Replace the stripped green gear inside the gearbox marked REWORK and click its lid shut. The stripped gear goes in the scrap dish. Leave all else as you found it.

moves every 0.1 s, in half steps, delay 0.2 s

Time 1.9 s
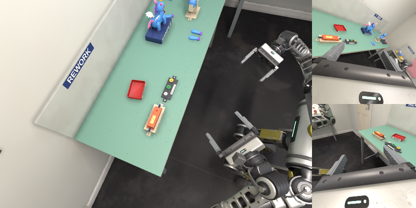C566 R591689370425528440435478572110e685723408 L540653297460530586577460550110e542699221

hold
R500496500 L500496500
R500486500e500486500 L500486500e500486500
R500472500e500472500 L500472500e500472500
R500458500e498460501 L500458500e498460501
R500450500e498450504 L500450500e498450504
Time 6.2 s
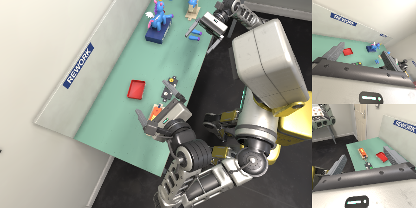C566 R526657388431528433427478565110e615691436 L483620310451530582571460558110e493667234

hold
R496504498 L500508503508496484500
R492510496502500499495 L498518504514492465497
R488514491 L496530508521488447500
R486518488500500497492 L496538511529482431497
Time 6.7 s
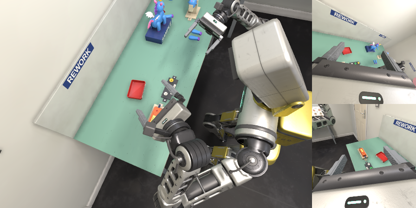C566 R525658387431528433427478565110e615691436 L482622310452531582566452557110e493667234

R483522488500502497500 L495546514531476417500
R479524486502502496494 L494554515532472409497
R475530484502502496500 L494560515531468404500e503538510
R472532483504502495494 L494560515528466404496e504538509
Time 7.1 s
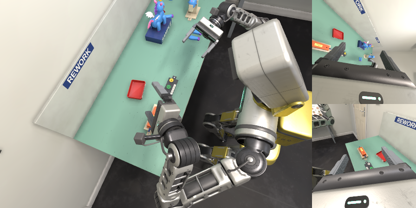C566 R522662385432530434427479565094e615689436 L481630313459539582520416550101e493672235

R471534482502502493500 L492560516525464406500e506536511
R471534482502502493494 L494560515522462406497
R472536483502502493500 L494562515521458404500
R472534483504502492494 L495560516518456407497
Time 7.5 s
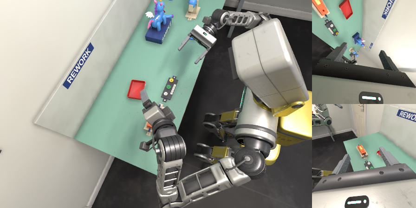C566 R516669381432534435427481566082e614683439 L480644317469548582446420527094e494680237

R473534480504502492500 L493560518513454408500
R473536480504502492494 L492560516511452407497
R472538483503504490500 L494560515509450408500
R473536480504504489494 L494560515507450410497e509532516
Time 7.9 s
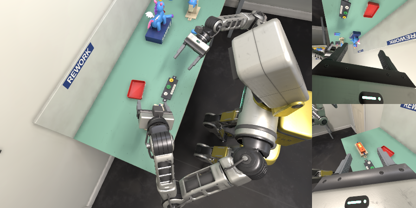C566 R509677377433540437427483566070e607682441 L478657320480557580403476493088e496687239

R473534480506502491500 L494560515505448409500e508530517
R471536482506502491494 L494560515500444410496e506526515
R472536483506504488500 L495560514497442412500
R474536482506504488494 L494558515495442414497
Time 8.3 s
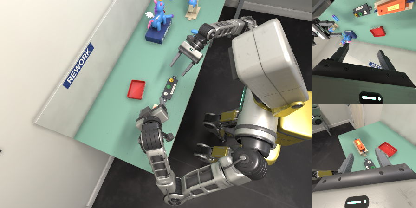C566 R503685373435547440427486567058e597688439 L477671324492564576420542457081e498693242

R474536482506504488500 L492560513491440414500
R474536482506504488494 L494560515488438417497
R474536482506504488500 L494560515486438418500
R474536482506504488493 L495558514483436420497
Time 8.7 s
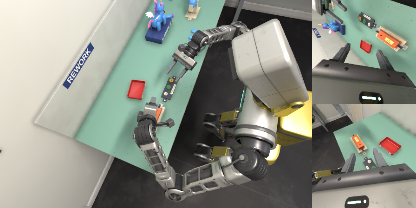C566 R497693369438555444428490569046e587693436 L476684327503570571486571431075e499698245

R472536483505504486500 L494558512479434421500
R472536483506504485495 L494560512477434422500
R474534482506504485500 L494560512477438430500
R477532482508504487495 L496558511479446441496
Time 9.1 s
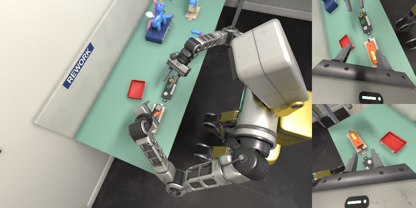C566 R491701365443564448429494571034e577696432 L474697330514575564559546434072e500702249

R479530486506504488500 L496556508481456454500
R480526487504504489500 L498552507486468468500
R484522489506502491500 L498544504492484483500
R488516491504502492496 L497536502
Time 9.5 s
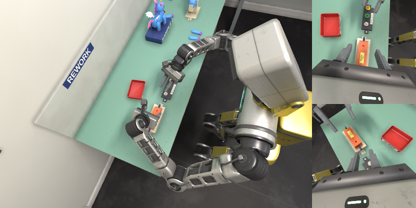C566 R486708361448572453431498572029e568697427 L473710332523577560591505459068e502705253

R492512496502502493500 L498524501
R495508496 L500516500
R496504498
L500502500
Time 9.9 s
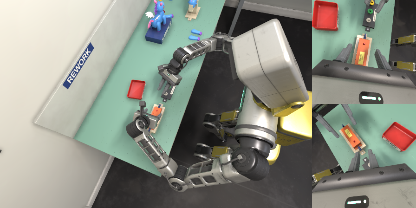C566 R483712360452576456432500573025e563698424 L473717332524577559593500463068e504708253

hold
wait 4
L499512498
L500526497
L500538497
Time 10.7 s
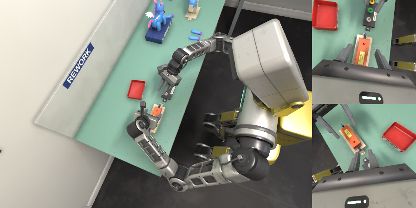C566 R483712359452576456432500573025e563698424 L473718332524577559593500463068e504708253

L500540497498498501500
L500536497
L502528499
L500520500
